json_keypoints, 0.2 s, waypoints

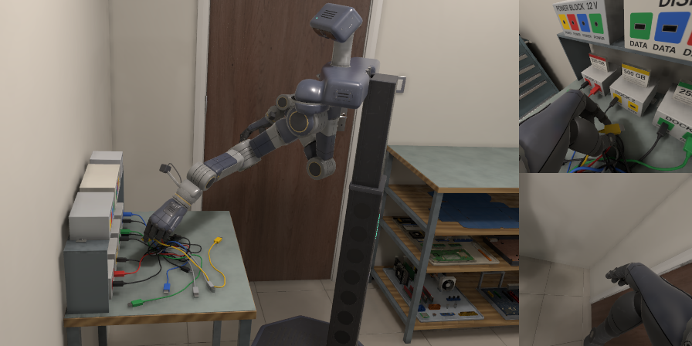R 390 -279 133, 0 0 -100, 100 0 0, 96, tips 15 -12 123, 21 106 124, 4 106 125, -13 107 122, -28 104 102. L 449 528 78, 44 -4 -90, -8 -100 0, 4, tips 14 -33 124, 16 -59 126, 7 -46 62, -10 -43 56, -22 -42 51. Base. Camera -224 1760 834, 26 -90 -36, -95 -30 8
{"right": {"points": [389.7, -279.3, 253.4, 331.8, -279.1, 133.3, 447.8, -279.1, 133.4], "thumb": [14.9, -12.0, 123.1], "index": [21.1, 105.7, 124.2], "middle": [4.0, 106.3, 125.3], "ring": [-12.5, 106.7, 121.6], "little": [-28.2, 104.4, 102.2]}, "left": {"points": [395.3, 532.7, 185.3, 447.7, 516.3, 78.0, 449.5, 540.5, 77.9], "thumb": [13.8, -32.8, 124.3], "index": [16.3, -58.5, 126.0], "middle": [6.7, -45.5, 62.4], "ring": [-9.9, -43.1, 55.6], "little": [-21.8, -42.2, 50.7]}, "base": [0.0, 0.0, 0.000]}

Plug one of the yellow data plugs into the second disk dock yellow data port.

{"right": {"points": [389.8, -279.2, 253.5, 331.9, -278.9, 133.5, 447.9, -278.9, 133.6]}, "left": {"points": [400.2, 528.9, 169.3, 459.5, 523.6, 64.7, 458.1, 543.5, 64.7], "thumb": [17.7, -56.7, 115.4], "index": [20.0, -35.3, 115.8], "middle": [6.7, -45.0, 62.6], "ring": [-10.2, -42.4, 55.9], "little": [-21.1, -41.4, 51.5]}, "base": [0.2, 0.0, 0.000]}
